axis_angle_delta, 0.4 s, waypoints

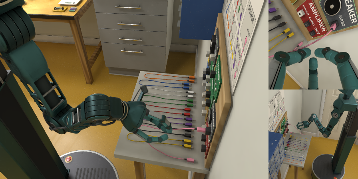R 496 -111 145, 84 -15 -53, 11 -90 42, 11, tips 0 -14 152, 11 6 152, -13 7 153. Camera 447 -539 746, -6 72 -69, 100 3 -6

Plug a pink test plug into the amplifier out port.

position: 0.2 -1.2 -7.6; rotation: -0.12 0.17 -0.98 0.5; gripper: 0.0; thumb: 0.0 0.6 -0.2; index: -0.5 -0.3 -0.2; middle: 0.6 -0.4 -0.2
